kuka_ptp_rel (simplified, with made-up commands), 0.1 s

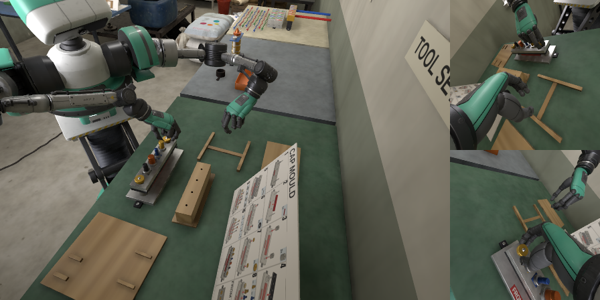R joints 119 12 -107 121 71 -41 53, 305 157 93, 0 1 -100, 36 93 1, 24, tips 7 28 124, 25 65 125, 7 68 126, -10 42 56, -22 42 51. L joints 59 77 -40 92 119 -94 -74, 434 367 134, -1 -1 -100, 0 100 -1, 31, tips 15 -24 125, 24 -70 126, 7 -70 126, -10 -40 66, -21 -39 60. Torso joints 233. Base. Camera 968 -103 702, -56 46 -70, 60 80 4

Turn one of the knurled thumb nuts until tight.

R: PTP_REL {A1 -0.05, A2 -0.03, A3 0.01, A4 0.01, A5 -0.20, A6 -0.09, A7 0.26}
R: GRIP(25.6)
R: SET_thumb({thumb_x 0.0, thumb_y -2.0, thumb_z -0.2})
R: SET_middle({middle_x 0.2, middle_y 1.5, middle_z 0.1})
